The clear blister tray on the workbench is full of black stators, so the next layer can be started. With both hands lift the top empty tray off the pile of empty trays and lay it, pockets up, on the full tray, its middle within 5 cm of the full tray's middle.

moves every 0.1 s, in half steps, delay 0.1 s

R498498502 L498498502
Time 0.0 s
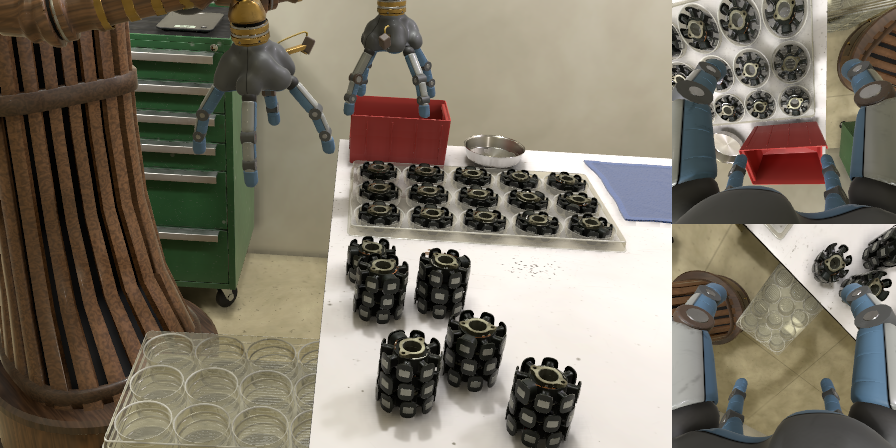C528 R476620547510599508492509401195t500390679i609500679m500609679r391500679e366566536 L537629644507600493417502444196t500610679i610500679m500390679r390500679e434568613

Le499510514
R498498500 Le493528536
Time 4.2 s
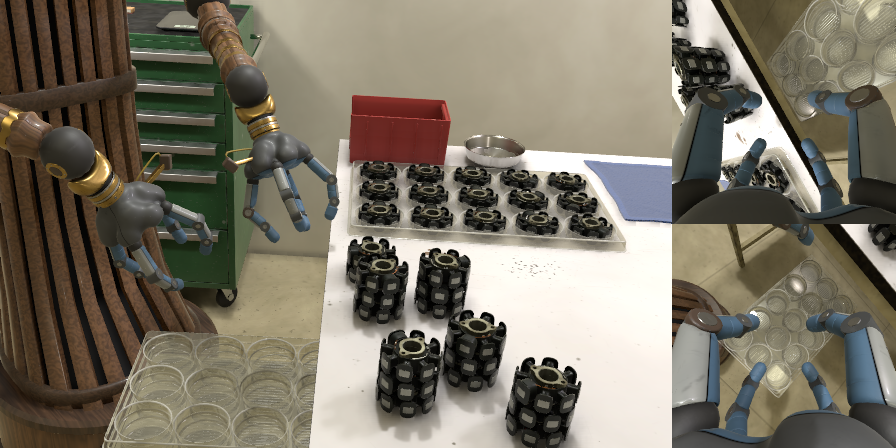C528 R437676543551581529511528404095t500441679i556500678m500556678r444500678e309572539 L491671570542579455410540485094t500558679i556500678m500444678r444500678e430592700

R466526473528498498500 L461546436493506485500
R472522479524498500500 L469540447495504488500
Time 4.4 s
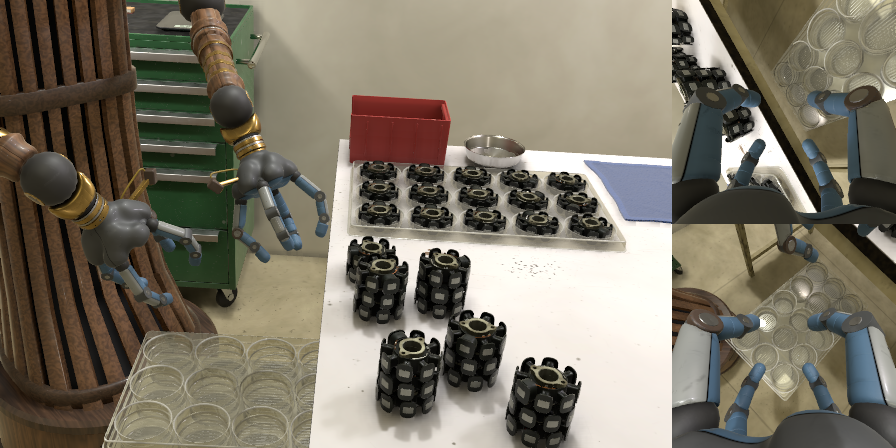C528 R433680539551577539512538408096t500442679i557500679m500557679r443500679e311571537 L487676562545575452412545486095t500557679i557500678m500443678r443500678e428593694

R477516486520498500500 L476530458495504491500
R487508493514500499500 L484520473497502494500
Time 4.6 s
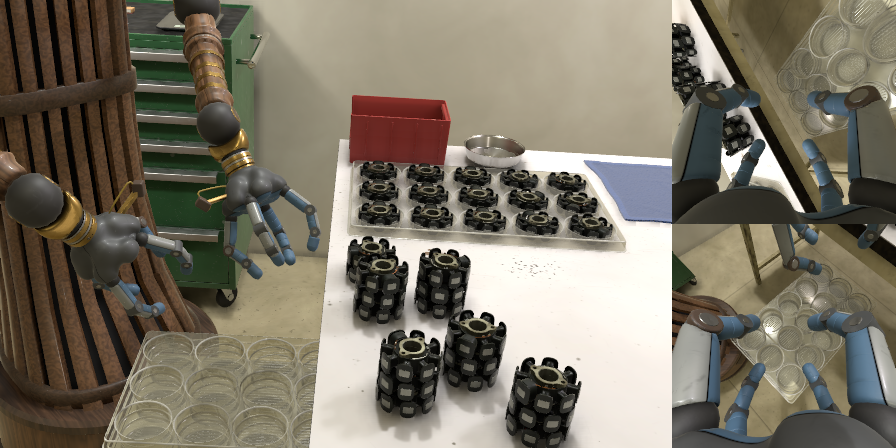C528 R430681538551574544513545411096t500442679i558500679m500557679r443500679e313572539 L485680558548573450413548487095t500557679i557500678m500443678r443500678e426593688

R494502497 L493508489
hold
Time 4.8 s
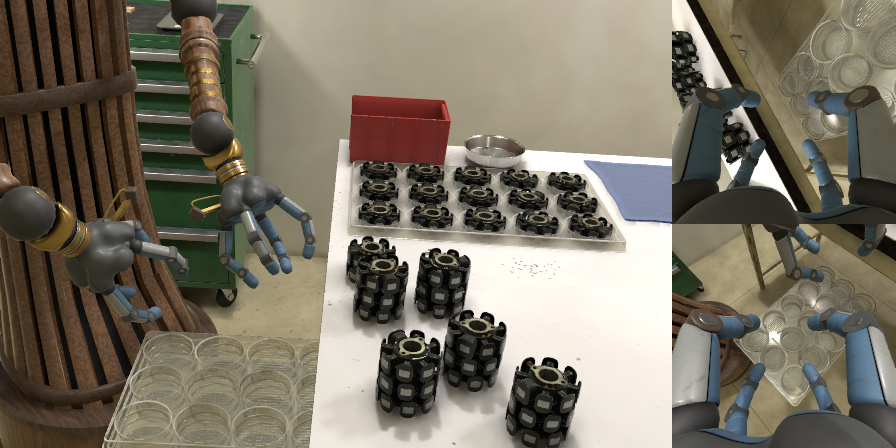C528 R428683536552570549513550415096t500442679i558500679m500557679r443500679e315573540 L483682554549571449415550487095t500557679i557500678m500443678r443500678e425593684

hold
hold
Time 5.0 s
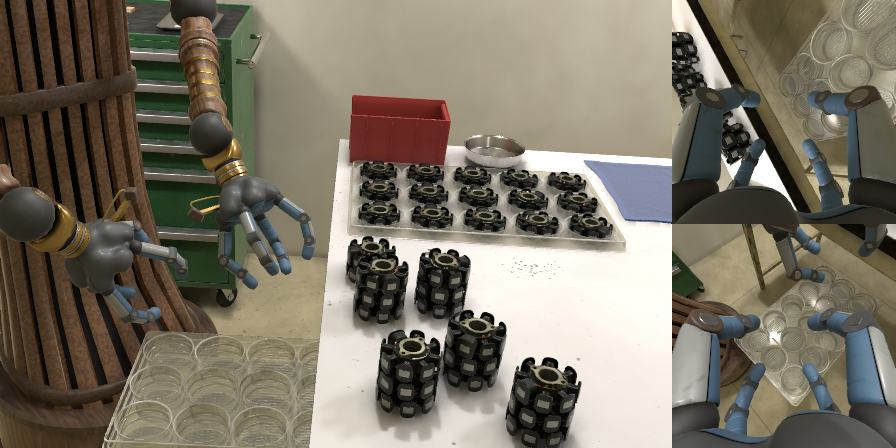C528 R428683536552570549513550415096t500442679i558500679m500557679r443500679e315574540 L483682554549571449415550487095t500557679i557500678m500443678r443500678e425593684

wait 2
R500498504 L500498504
R500496504
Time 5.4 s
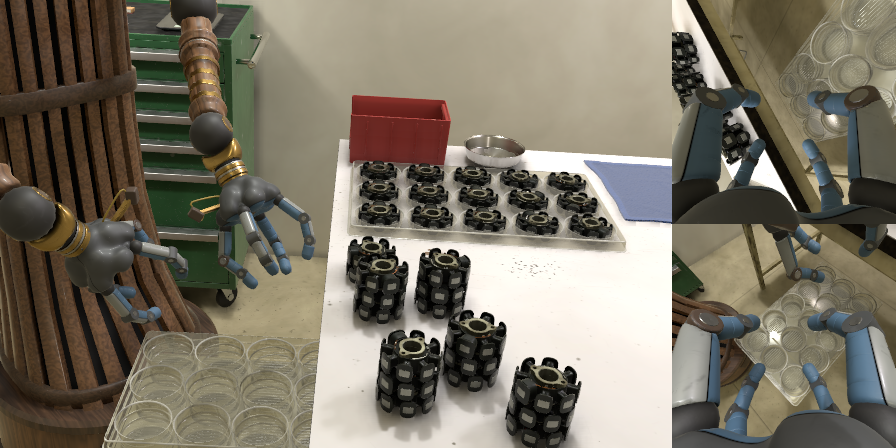C528 R428683536551570549513550414096t500442679i558500679m500557679r443500679e315573540 L483682554549571449414550487095t500557679i557500678m500443678r443500678e425593684

hold
hold
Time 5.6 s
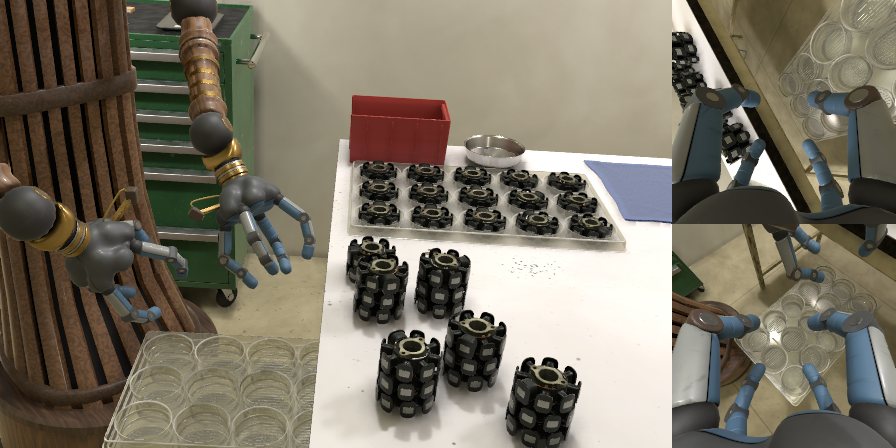C528 R428682537551570549513550414096t500442679i558500679m500557679r443500679e315573540 L483682554549571449414550487095t500557679i557500678m500443678r443500678e425593684

hold
R500504502 L502504502
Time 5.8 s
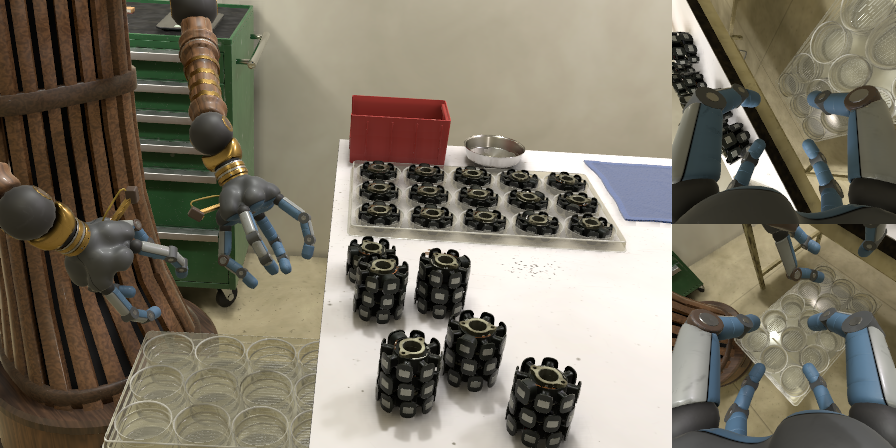C528 R428682537551570549513550414096t500442679i558500679m500557679r443500679e315573540 L483682554549571449414550487095t500557679i557500678m500443678r443500678e425593684

R500514502e505512492 L502514502e504516496
R500526504e503526492 L500526502e504530498
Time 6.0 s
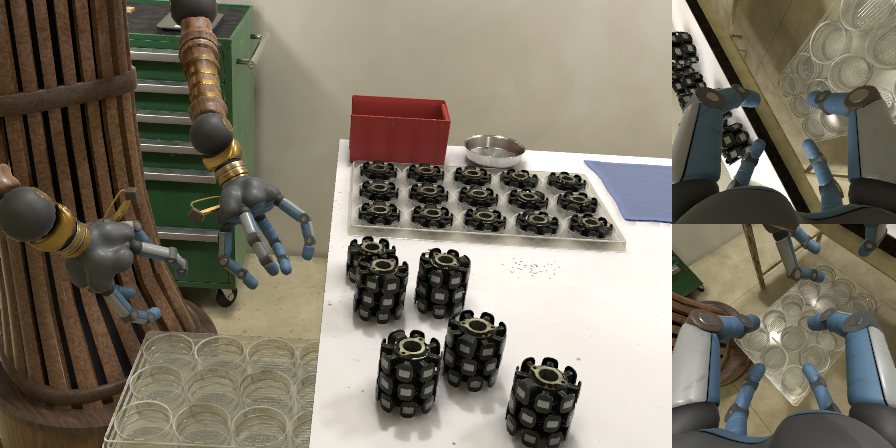C528 R428683537551570549513550414096t500442679i558500679m500557679r443500679e315574540 L483683554549571449414550487095t500557679i557500678m500443678r443500678e425593684

R500536504e504538498 L500538502e500538498
R500546502e510542503 L502546502e499540494
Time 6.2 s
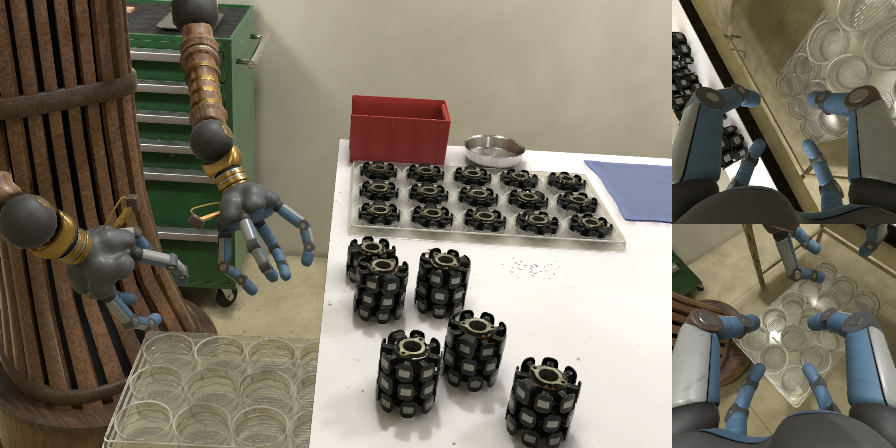C528 R428687537551570549513550414096t500442679i558500679m500557679r443500679e315576539 L483687554549571449414550487095t500557679i557500678m500443678r443500678e426597684

R500548502e512544503 L500548504e499540494
R500540502e508540501 L500540502e498540496
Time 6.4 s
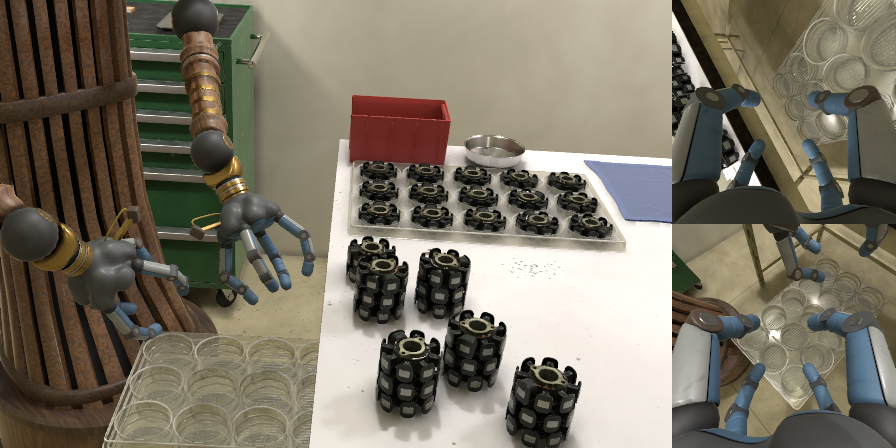C528 R428693537551570549513550414096t500442679i558500679m500557679r443500679e316581539 L483693554549571449414550487095t500557679i557500678m500443678r443500678e426601683

R500536502e504538498 L500538502e498540496
R500534502e502538498 L500534502e498540498
